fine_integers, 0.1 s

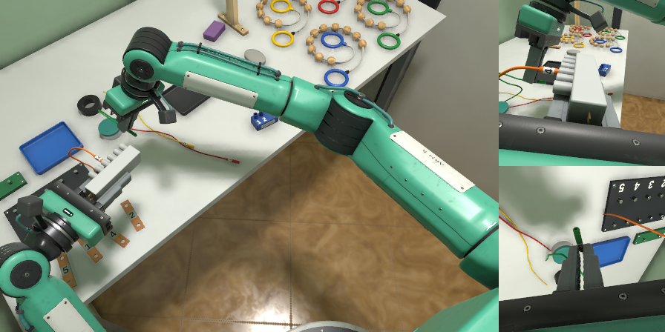R 778 78 148, 22 40 -89, -34 89 31, 5. L 634 142 204, 41 -90 -13, -91 -38 -17, 25. Camera 228 124 781, 42 -28 -86, -57 -82 -1
77770,7799,14822,-4254,27697,5340,523,63378,14245,20450,15681,-12203,15382,2467

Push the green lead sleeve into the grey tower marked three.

74925,9755,19338,-4424,27132,7827,15,63384,14246,20482,15686,-12203,15387,99
